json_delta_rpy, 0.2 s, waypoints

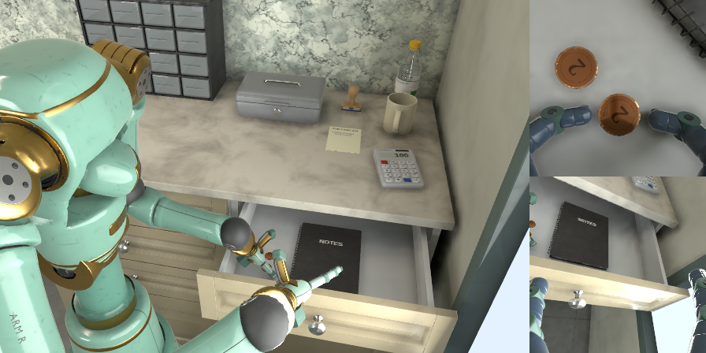R 404 -19 1009, 25 87 -43, 87 0 50, 83, tips 0 -50 96, 0 49 97. L 293 202 760, 33 33 -88, 70 -71 0, 32, tips 0 23 84, 0 -19 85. Camera 431 -496 1562, -16 78 -60, 98 21 0

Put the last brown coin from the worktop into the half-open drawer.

{"right": {"position": {"x": -0.1, "y": 0.1, "z": 0.0}, "rotation": {"roll": -0.1, "pitch": 0.0, "yaw": 0.0}, "thumb": {"thumb_x": 0.0, "thumb_y": 0.1, "thumb_z": 0.0}, "index": {"index_x": 0.0, "index_y": -0.4, "index_z": 0.1}}, "left": {"position": {"x": 0.6, "y": 0.6, "z": 20.4}, "grip": 0.53, "thumb": {"thumb_x": 0.0, "thumb_y": 4.8, "thumb_z": 0.0}, "index": {"index_x": 0.0, "index_y": -10.0, "index_z": 0.0}}}
